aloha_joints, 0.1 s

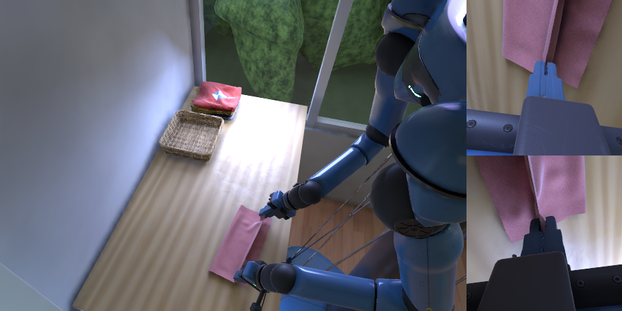R joints -53 -27 106 -31 -57 -22, 313 -65 33, 59 6 -81, 81 -6 58, 6. L joints 1 -34 109 14 -41 -105, 331 184 32, 57 -15 -81, -81 7 -58, 2. Torso joints 767. Base. Camera 264 551 1036, 18 -64 -75, -95 -31 3
[0.013, -0.595, 1.911, 0.237, -0.722, -1.827, 0.02, -0.933, -0.473, 1.850, -0.549, -0.997, -0.380, 0.06, 0.767, 0.000, 0.000, 0.000]

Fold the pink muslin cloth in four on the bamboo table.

[0.029, -0.600, 1.891, 0.265, -0.689, -1.864, 0.00, -0.947, -0.476, 1.830, -0.561, -0.986, -0.352, 0.00, 0.767, 0.000, 0.000, 0.000]
